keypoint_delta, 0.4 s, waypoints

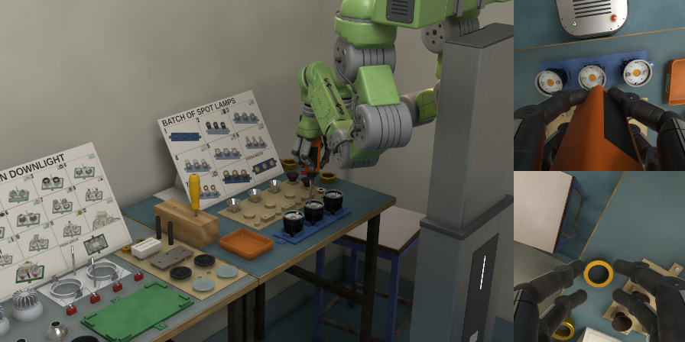R 274 879 2235, 0 100 0, -21 0 -98, 28, tips 18 -22 147, 18 22 146, -18 22 146, -18 -22 146. L 157 798 1919, 0 100 3, -77 1 -64, 18, tips 21 15 144, 18 -19 145, -18 -17 145, -18 17 145. Base. Camera 995, 0 39 92, 100 0 0

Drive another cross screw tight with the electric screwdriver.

R501499499501501505499501496t500500500i500500500m500500500r500500500 L501519498511499510488499491t497467480i502547467m500545468r500454467
